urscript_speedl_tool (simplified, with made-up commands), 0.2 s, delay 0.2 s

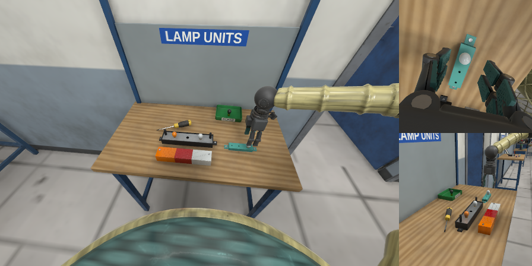R 256 560 490, 1 100 1, -6 1 -100, 62. Camera 656, 0 73 68, 100 0 0

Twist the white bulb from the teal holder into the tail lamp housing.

speedl(in_tool([0.002, -0.002, 0.018, 0.00, -0.03, 0.00]), a=5)
rq_move(114)
